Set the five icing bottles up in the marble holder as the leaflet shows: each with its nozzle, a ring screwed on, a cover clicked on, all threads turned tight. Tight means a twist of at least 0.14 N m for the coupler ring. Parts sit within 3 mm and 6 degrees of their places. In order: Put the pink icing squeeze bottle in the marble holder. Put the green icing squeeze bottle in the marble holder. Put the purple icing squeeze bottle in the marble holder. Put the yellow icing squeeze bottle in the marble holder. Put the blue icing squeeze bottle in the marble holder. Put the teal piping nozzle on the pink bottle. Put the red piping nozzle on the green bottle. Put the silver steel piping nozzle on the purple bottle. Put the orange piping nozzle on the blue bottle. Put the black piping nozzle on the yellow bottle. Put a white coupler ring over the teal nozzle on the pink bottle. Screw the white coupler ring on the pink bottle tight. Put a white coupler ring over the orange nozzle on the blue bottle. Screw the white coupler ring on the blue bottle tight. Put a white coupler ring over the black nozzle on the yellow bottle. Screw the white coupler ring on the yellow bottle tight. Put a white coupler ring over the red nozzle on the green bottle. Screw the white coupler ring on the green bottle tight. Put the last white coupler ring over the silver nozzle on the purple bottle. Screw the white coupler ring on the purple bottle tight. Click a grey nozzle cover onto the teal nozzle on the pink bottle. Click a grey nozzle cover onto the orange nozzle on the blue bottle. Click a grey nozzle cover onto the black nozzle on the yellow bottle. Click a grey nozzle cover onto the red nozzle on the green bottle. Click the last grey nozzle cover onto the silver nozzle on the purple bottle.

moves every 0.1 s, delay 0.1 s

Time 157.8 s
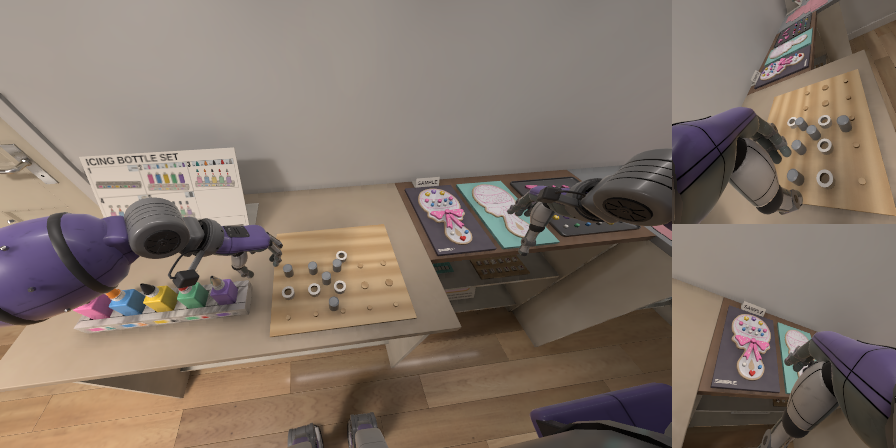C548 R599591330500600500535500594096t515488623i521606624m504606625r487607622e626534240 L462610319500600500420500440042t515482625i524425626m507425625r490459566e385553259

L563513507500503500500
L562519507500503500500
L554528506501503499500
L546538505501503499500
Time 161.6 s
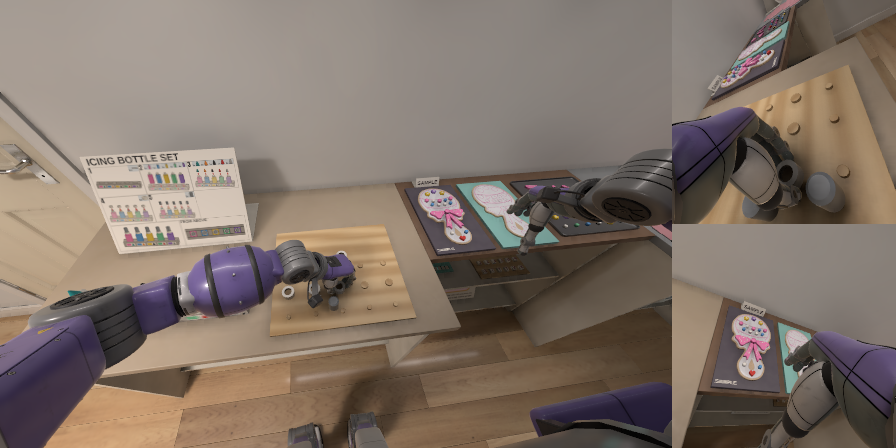C548 R599591330500600500535500594096t515488623i521606624m504606625r487607622e626534240 L503645324500600500416500446029t515477625i524433626m507433625r490459566e419579277

Lt502481495i499508498m499507498
L500495500t501483496i499509498r500500497
L500486500i499510498r500500497
L498472500500494500500m500508497
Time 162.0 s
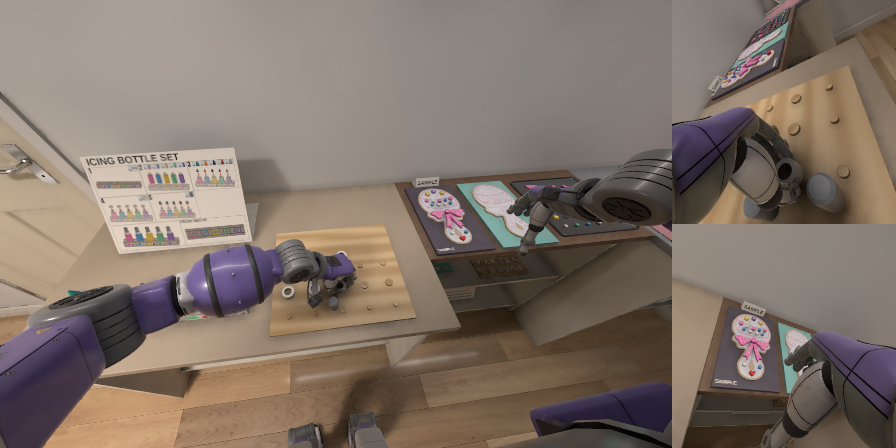C548 R599591330500600500535500594096t515488623i521606624m504606625r487607622e626534240 L503644324500600500416500446027t515474624i524432625m506433625r490459562e419579277

L494458499500484500500r500500497
L484450497500474500500
L471451496500467501500
L458457495500462501500r500499497e478496485
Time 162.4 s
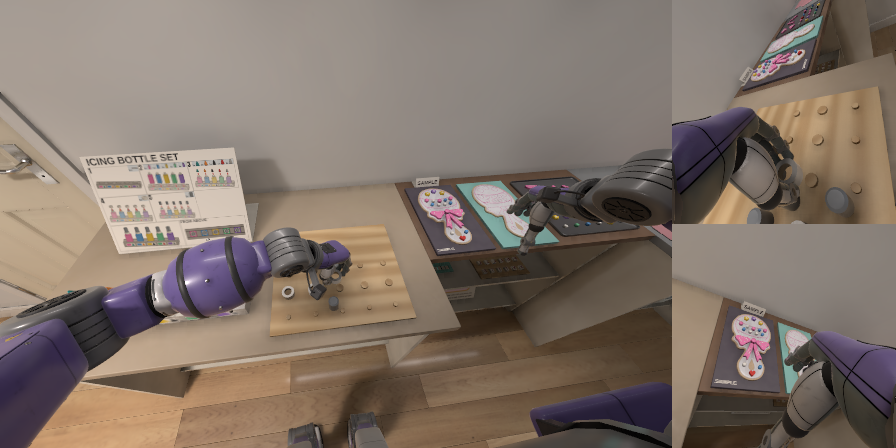C548 R599591330500600500535500594096t515488623i521606624m504606625r487607622e625534240 L498627323500600500432500427026t515475624i524433625m506433625r490459559e414577275

L449464494500458500500e478497483
L444474493500456500500e480499481
L440482493499453500500m500507498r500499499e484501481
L441488493499453501500e489502484
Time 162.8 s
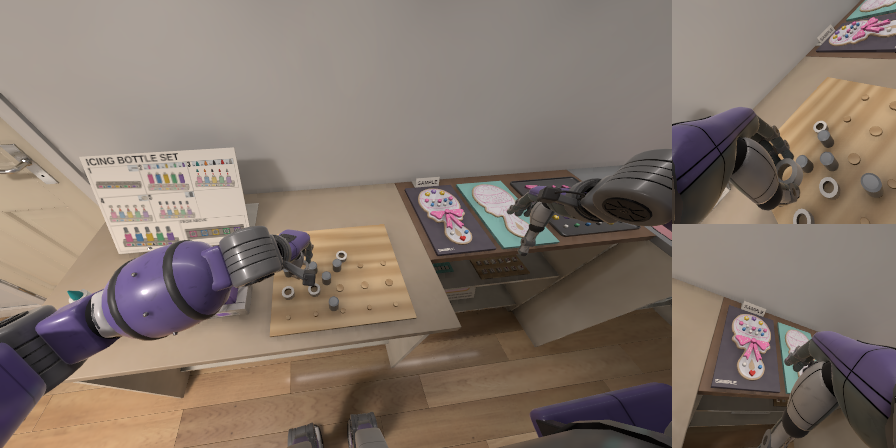C548 R599591330500600500535500594096t515488623i521606624m504606625r487607622e626534240 L477613321501600500486500401026t515475624i524433625m506433625r490458556e405576267

L441492493499453501500e493503486
L442493493499453501500e495503489
L442493493499452501500e496502492
L448495493499455501500e488481505
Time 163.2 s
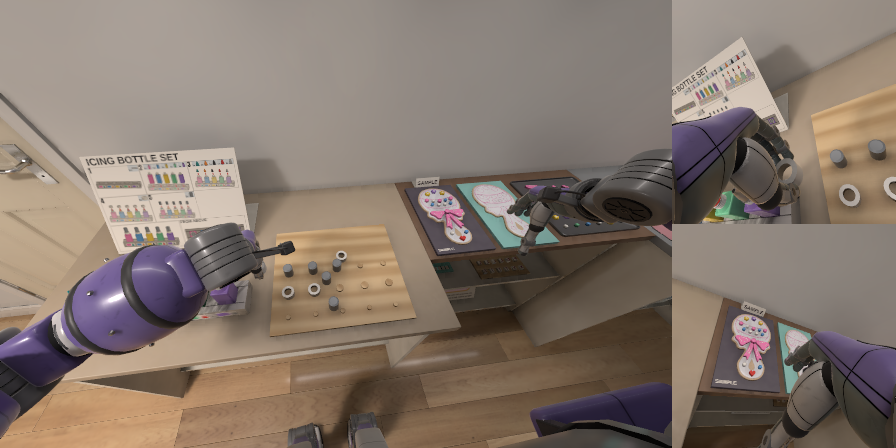C548 R599591330500600500535500594096t515488623i521606624m504606625r487607622e626534240 L453609318501600500551499414026t515475624i524433625m506433625r490458556e401577261

L456496495499462502500e477455517
L460495496499467502500e476444520
L457495495499465501500e479447514
L451495494499460500500e482454506
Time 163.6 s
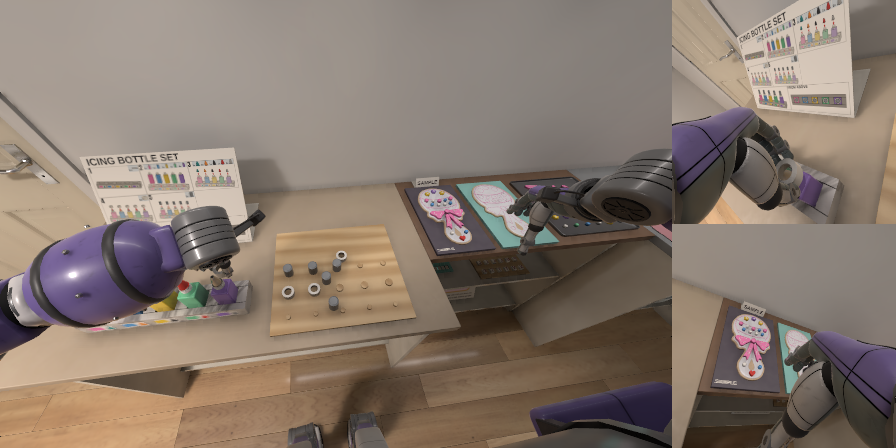C548 R599591330500600500535500594096t515488623i521606624m504606625r487607622e626534240 L435607316500600500588500452026t515475624i524433625m506433625r490458556e393563265

L443493493499455500500e484460499
L438492493499452500500e485467493
L437493492499452500500e487474489
L438494492499454500500e489483487
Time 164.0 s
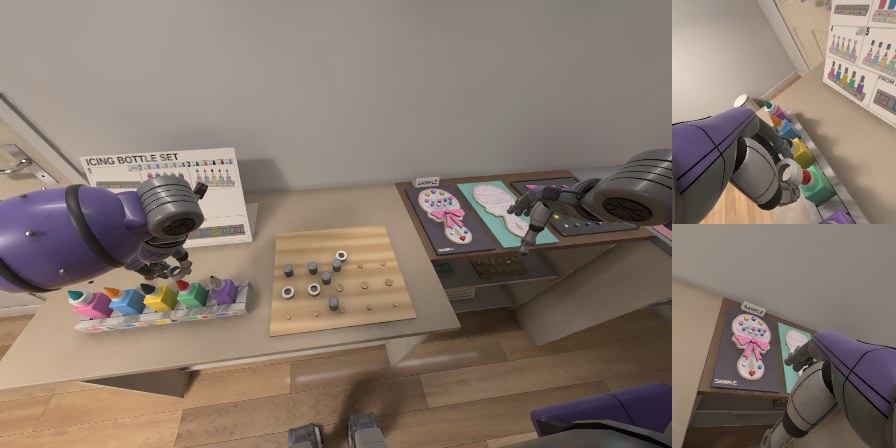C548 R599591330500600500535500594096t515488623i521606624m504606625r487607622e626534240 L412604313500600500599499514026t515475624i524433625m506433625r490458556e386546265

L437495492499456500500e491489487
L437499492499460500500e494495488
L440503493500464501500e496498492
L450510494500471501500
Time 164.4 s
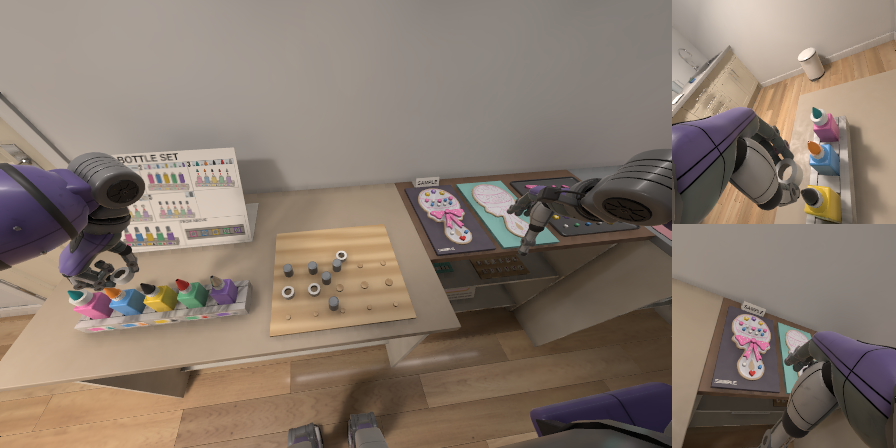C548 R599591330500600500535500594096t515488623i521606624m504606625r487607622e626534240 L385603311501600500573499569026t515475624i524433625m506433625r490458556e382541260

L464516495500479501500
L480514498500487501500
L493511499500494501500
L499506500
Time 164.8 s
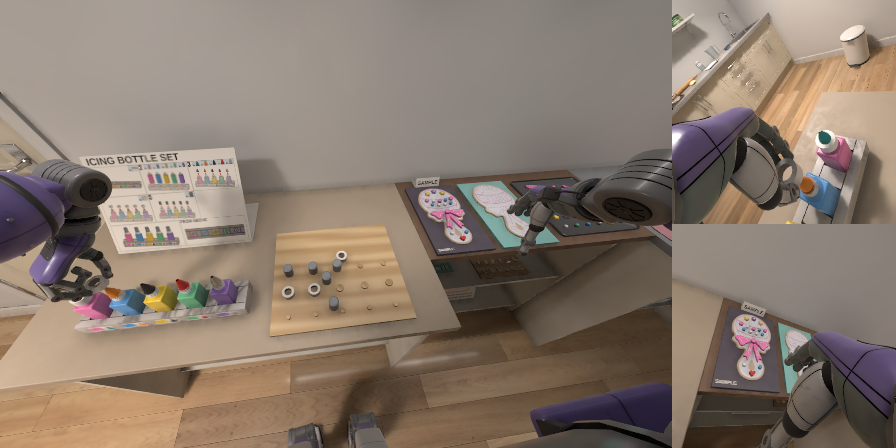C548 R599591330500600500535500594096t515488623i521606624m504606625r487607622e626534240 L373608309501600499551500586026t515475624i524433625m506433625r490458556e383543259

hold
hold
L500502501
L500505502
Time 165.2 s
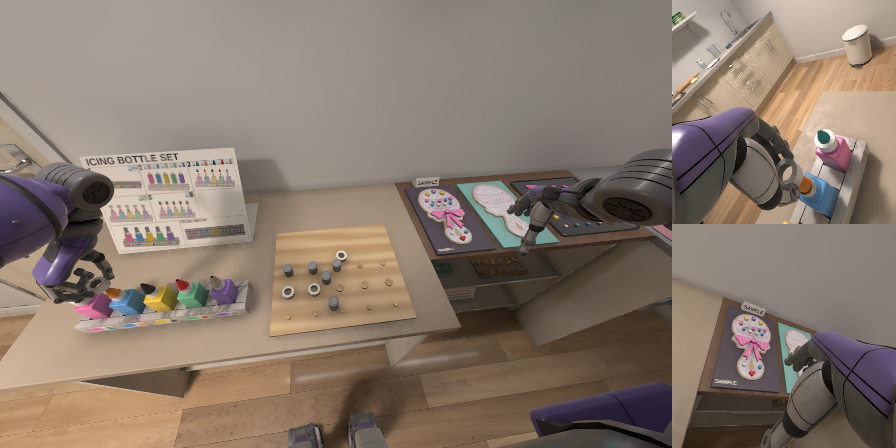C548 R599591330500600500535500594096t515488623i521606624m504606625r487607622e626534240 L372609309500600500551500586026t515475624i524433625m506433625r490458556e383543260

L500510501
L500514500
L500515500501500500500
L500514500
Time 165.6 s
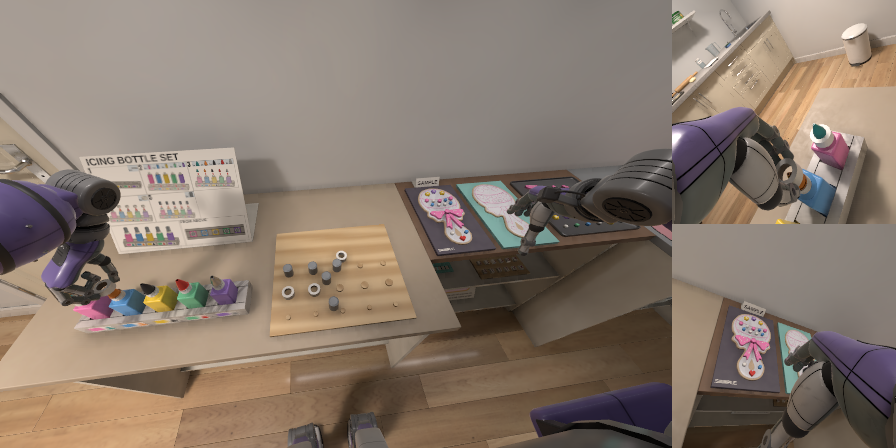C548 R599591330500600500535500594096t515488623i521606624m504606625r487607622e626534240 L372614309500600500551500586026t515475624i524433625m506433625r490458556e384545260

L500511500
L500510500
L500508500
L500506500500502500500
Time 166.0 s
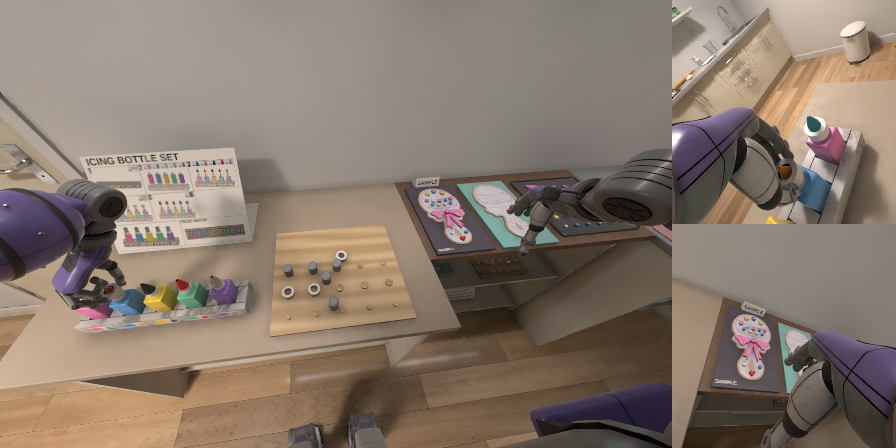C548 R599591330500600500535500594096t515488623i521606624m504606625r487607622e626534240 L372619309500600500551500586026t515475624i524433625m506433625r490458556e384547261

L500503500500511500500
L500501500500522500500
L500501500500537500500
L500501500500549500500e486488474
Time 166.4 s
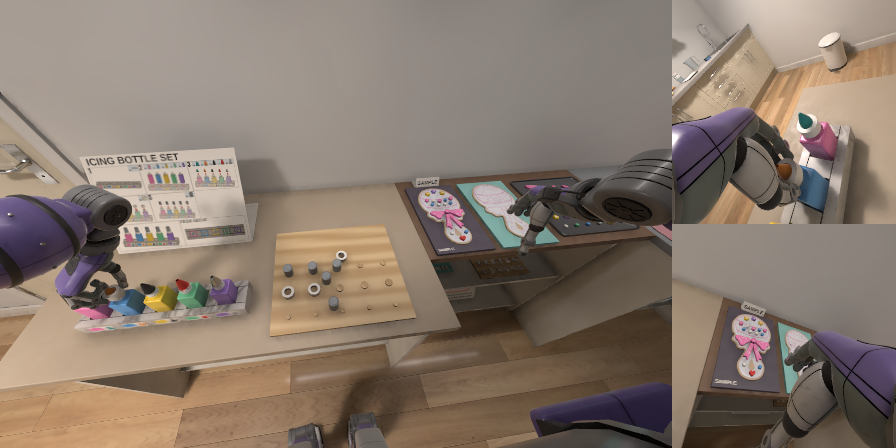C548 R599591330500600500535500594096t515488623i521606624m504606625r487607622e625534240 L372620309500600500568500574026t515475624i524433625m506433625r490458556e383547259

L500501500500554500500
L500501500500554500500
L500501500500554499500
L500502500500555499500
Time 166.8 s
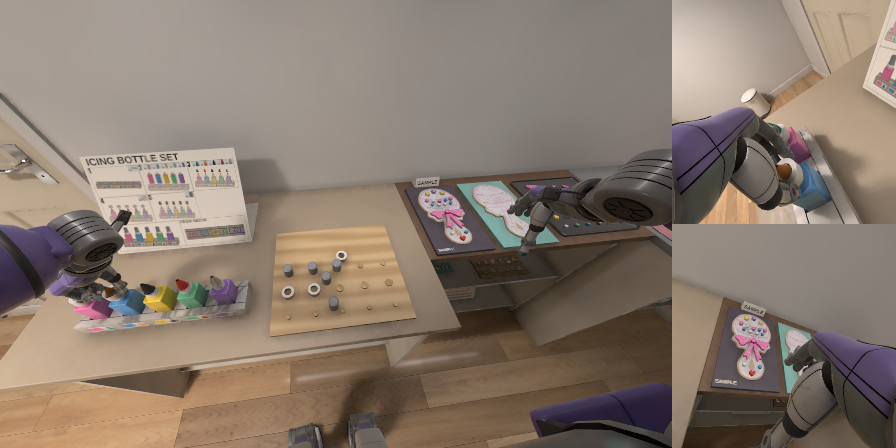C548 R599591330500600500535500594096t515488623i521606624m504606625r487607622e625534240 L372620309500600500600500506026t515475624i524433625m506433625r490458556e378542247

L500502500500555500500
L500501499501555500500
L500501499501553499500
L500502499500551499500
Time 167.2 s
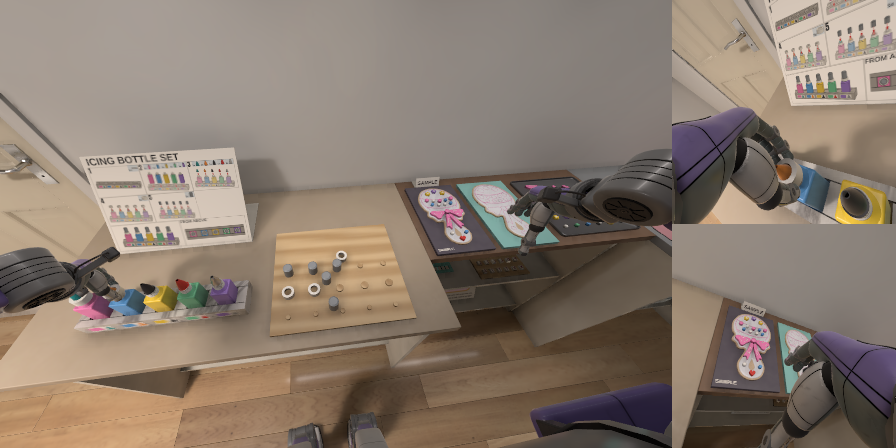C548 R599591330500600500535500594096t515488623i521606624m504606625r487607622e625534240 L373620309499600499575500434026t515474624i524433625m506433625r490458556e374537230

L499502500500543499500
L499501500500533499500
L499501500500527499500
L499502499500526499500
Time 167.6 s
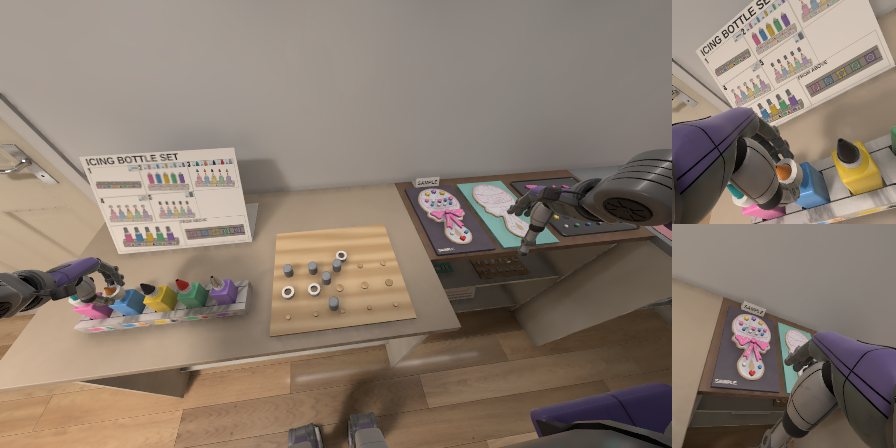C548 R599591330500600500535500594096t515488623i521606624m504606625r487607622e626534240 L373620309499600499526499404026t515474624i524433625m506433625r490458556e374534222

L499501499500525499500t502484495i498510497r500499500
L499501500500524500500
L499502500500524500500
L499501500500524500500
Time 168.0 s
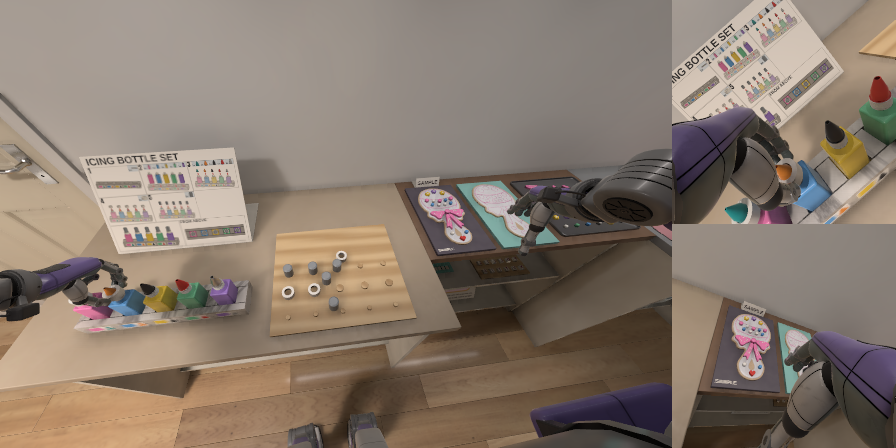C548 R599591330500600500535500594096t515488623i521606624m504606625r487607622e626534240 L372620309499600499492499400026t516475624i524433625m506434625r490457556e374534222

L500501500500527500500
L500502500500533500500
L500501500500539500500t499484496e501508526
L500501500500546500500
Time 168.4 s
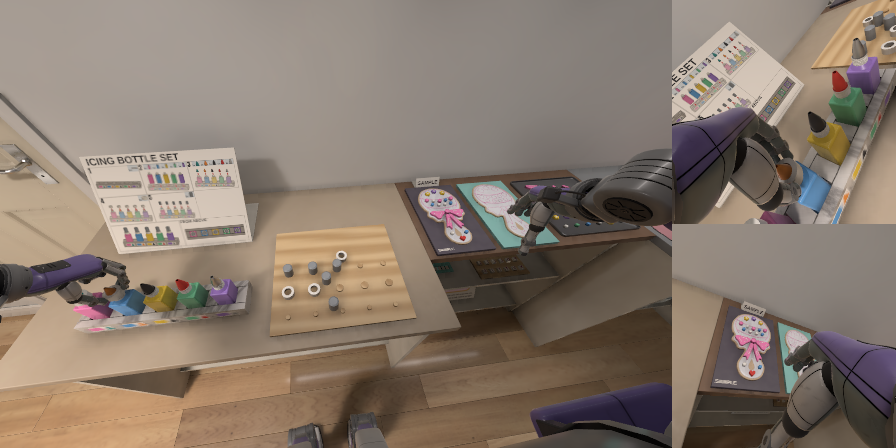C548 R599591330500600500535500594096t515488623i521606624m504606625r487607622e625534240 L372620309499600500451500413026t517474624i524433625m506434625r490457556e374536226

L499501500499550500500
L500502500499554500500
L500501500499555500500
L500501500499555501500e521513558
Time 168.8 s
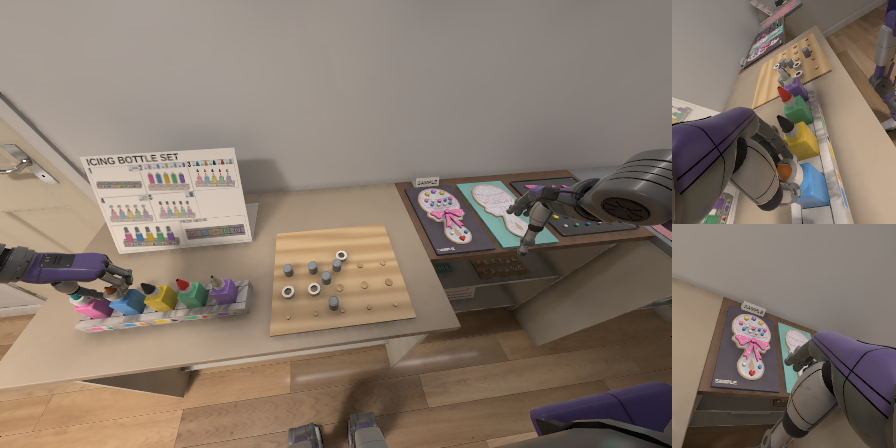C548 R599591330500600500535500594096t515488623i521606624m504606625r487607622e625534240 L372620310500600501406500467026t516475624i524433625m506434625r490457556e377542243

L500502500499555501500
L499501500499555501500
L500501500499555501500
L500501500499551502500
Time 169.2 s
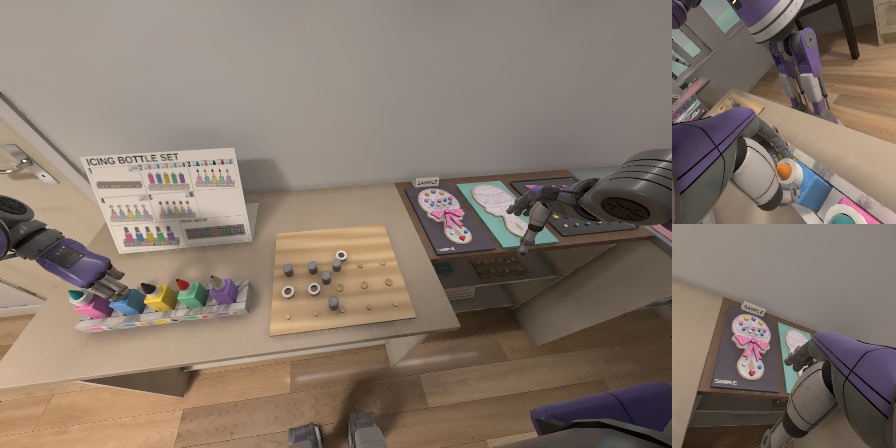C548 R599591330500600500535500594096t515488623i521606624m504606625r487607622e625534240 L372621310501600502410500543026t516475624i524433625m506434625r490457556e386547264

L499501500499542502500
L499501500499528501500e506495510
L500501501499513501500
hold
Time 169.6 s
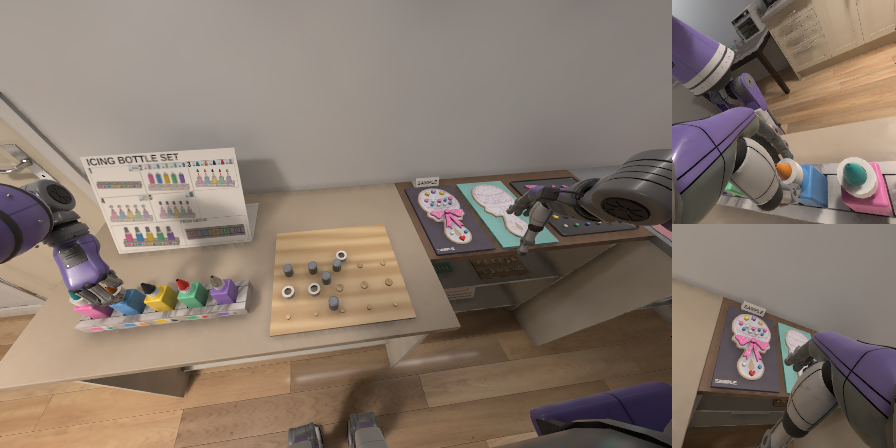C548 R599591330500600500535500594096t515488623i521606624m504606625r487607622e625534240 L372621309501600501442500581026t516475624i524433625m506434625r490457556e391546273

Lt498484496m501506498
Li498509498
Lt499493499i499504499m500503499
L499501500500498501500t501500500i500499500m499500500
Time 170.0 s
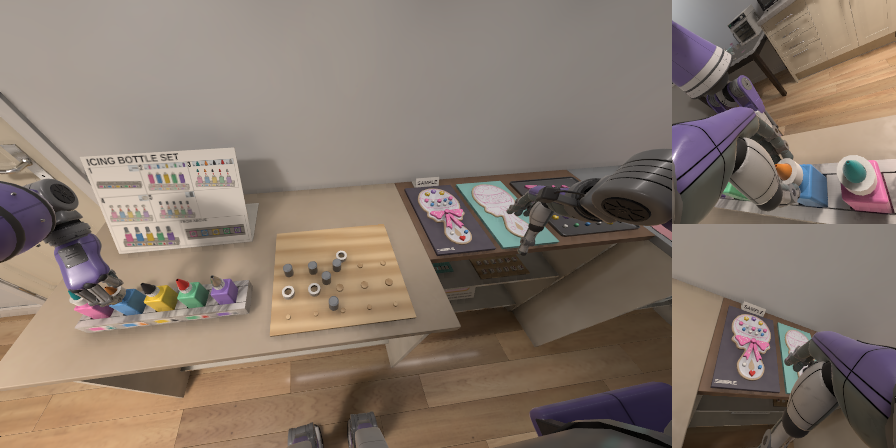C548 R599591330500600500535500594096t515488623i521606624m504606625r487607622e626534240 L373621310500600501443500582027t515475624i523433625m507434625r490457556e392546273

L500501500500492501500t501501500m499499500
L500501500500485500500t501501500i500498500m500498500
L499501500500472500500t501502500i500498500m500498500
L499500500500457500500t501503500i500497500m500497500
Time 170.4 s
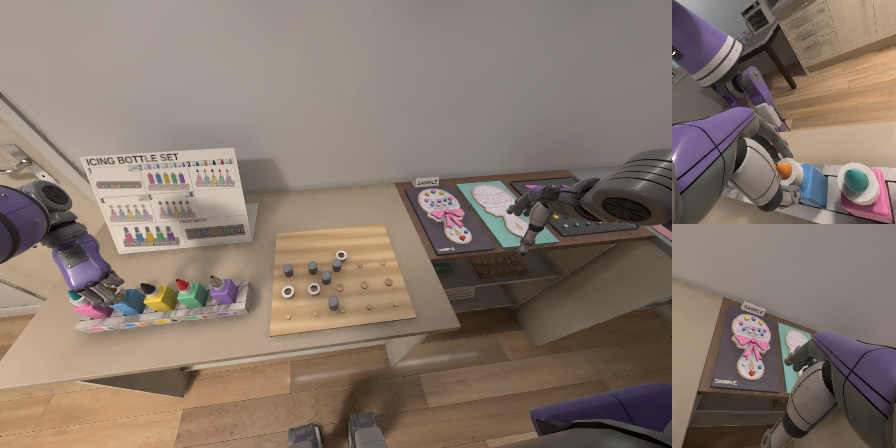C548 R599591330500600500535500594096t515488623i521606624m504606625r487607622e626534240 L373621310500600501431500573031t515477624i523431625m506431625r490457556e391546272

L499500499500447500500t500503500i500497500m500497500
L499500499500444500500i500497500m500496500r500501501e472492455
L499500499500442500500r500502505
L500499499500443499500r500501505
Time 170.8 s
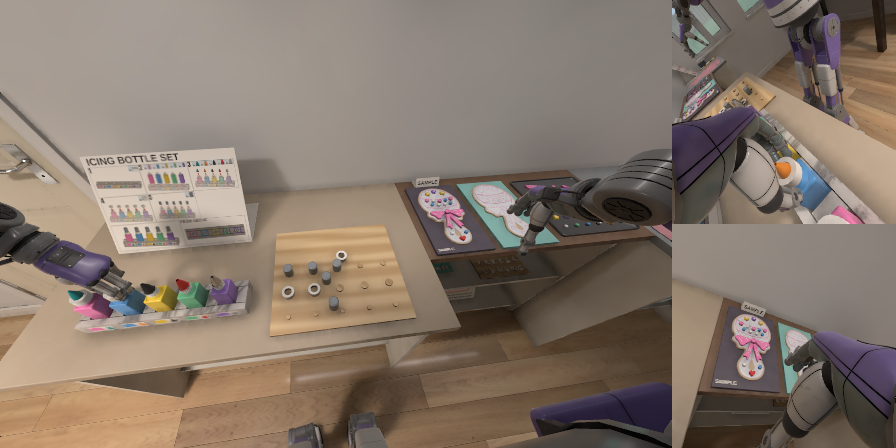C548 R599591330500600500535500594096t515488623i521606624m504606625r487607622e626534240 L372621309499600500400499508037t516480624i523427625m506428625r490457556e384546260

L500498499501442499500i500499500r500501505
L501499500501444500500t499500500r500501505
L501499500501448500500r500501504
L501499499501452500500r500501504
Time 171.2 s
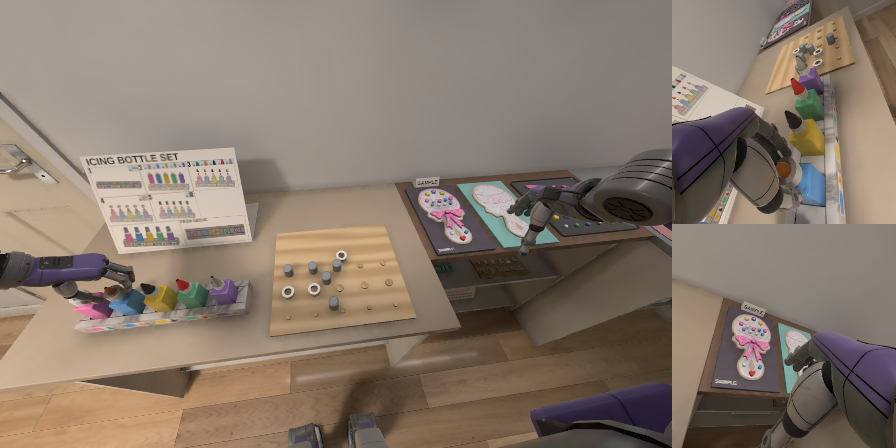C548 R599591330500600500535500594096t515488623i521606624m504606625r487607622e626534240 L372621309499600499425498433039t515480624i523426625m506426625r490459563e376540238

L500500499501457500500
L501500500502464500500
L501499500502472500500
L501499500501475500500
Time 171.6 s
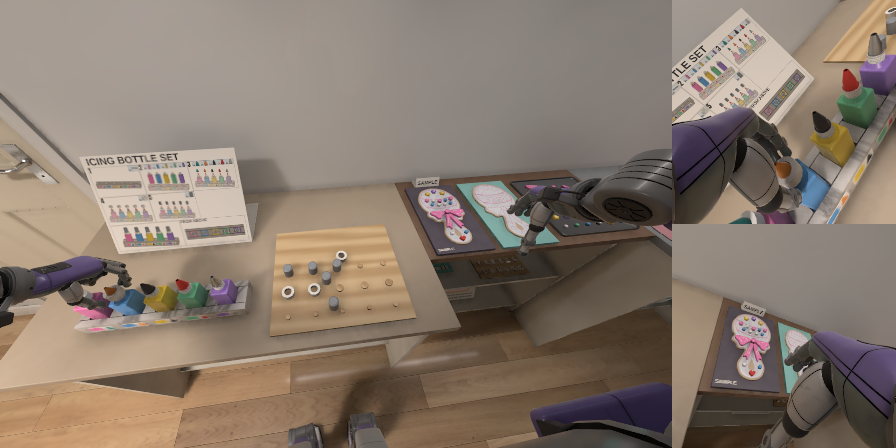C548 R599591330500600500535500594096t515488623i521606624m504606625r487607622e626534240 L372621309499600499474499404039t515480624i523426625m506426625r490460566e374535225

L501500500500476500500
L501500500500476499500
L501500500500475500500
L500500500500474500500
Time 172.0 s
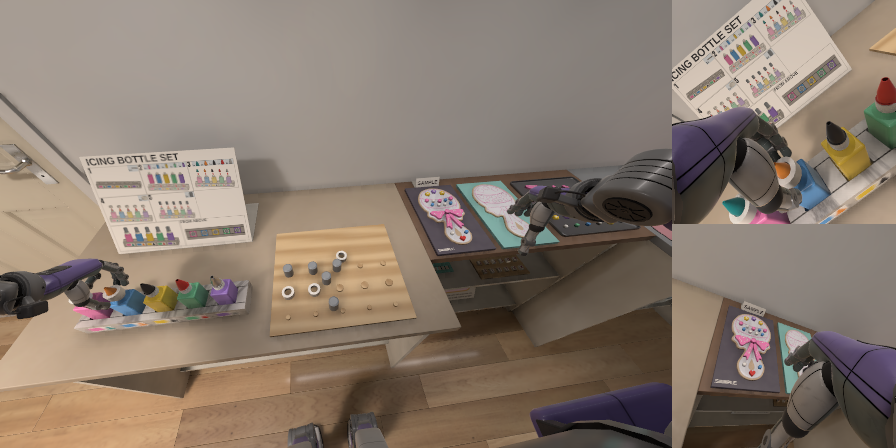C548 R599591330500600500535500594096t515488623i521606624m504606625r487607622e626534240 L373621309500600499507499400039t515480624i523426625m506426625r490460566e374534222

L499500501501474500500
L499500501500472500500
L500500501500462500500
L500500501500451500500e500507523
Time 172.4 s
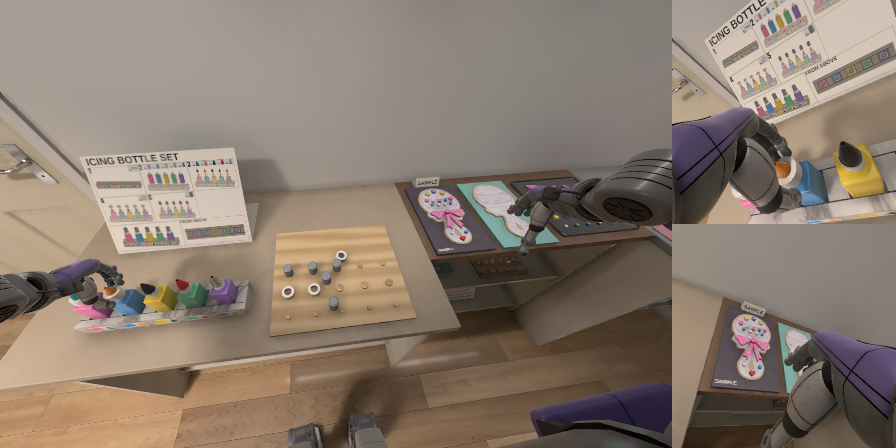C548 R599591330500600500535500594096t515488623i521606624m504606625r487607622e626534240 L373621309500600499545499411039t515480624i523426625m506426625r490460566e374534222

L500500501500444501500
L500498502500443501500
L500500499499443501500
L500501499499444500500
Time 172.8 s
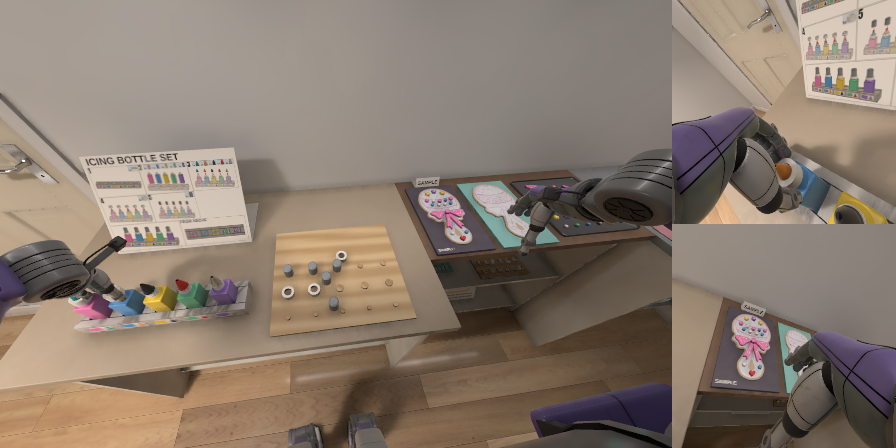C548 R599591330500600500535500594096t515488623i521606624m504606625r487607622e626534239 L372620309501600501595500468039t515480624i523426625m506426625r490460566e375538234

L501501500499443500500e513513545
L501501500499444500500
L501500500499451500500
L502502499499462499500
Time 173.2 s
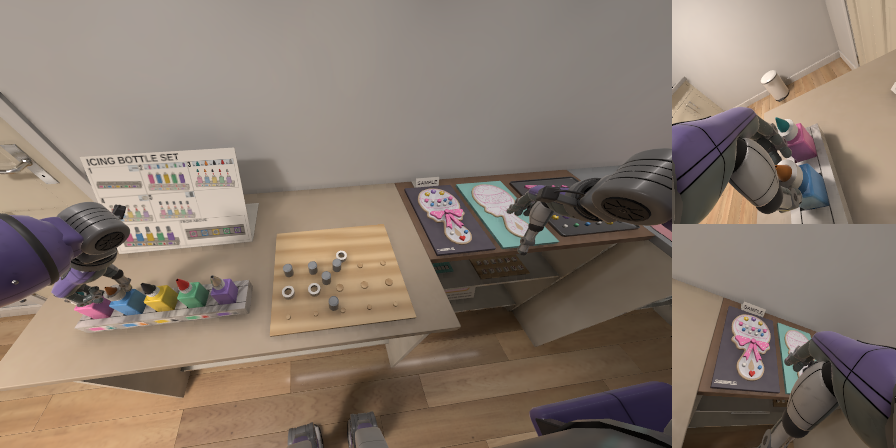C548 R599591330500600500535500594096t515488623i521606624m504606625r487607622e626534240 L372621309500600501589500545039t515480624i523426625m506426625r490460566e379543251

L501500500499477500500
hold
hold
L500500500500500499500t500498500i500502500m500502500
